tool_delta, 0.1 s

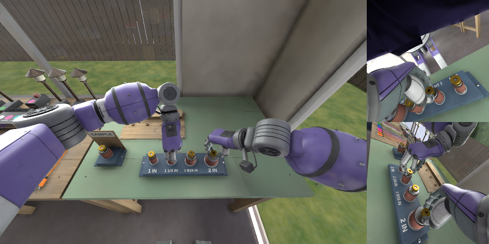R 119 429 228, 0 100 0, -69 0 73, 18, tips 14 31 124, 24 64 125, 6 63 124, -10 43 56. L -49 429 227, 1 100 0, -16 0 99, 18, tips 15 -30 124, 24 -63 125, 6 -63 125, -10 -42 56. Base. Head 0 48. Camera 528, 0 74 67, 100 0 0

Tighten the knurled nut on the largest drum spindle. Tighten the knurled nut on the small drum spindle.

R502501500500500456501t500499500i500501500m500501500r500500500 L501499500500501455501t500501500i500499500m500499500r500501501 B500500500
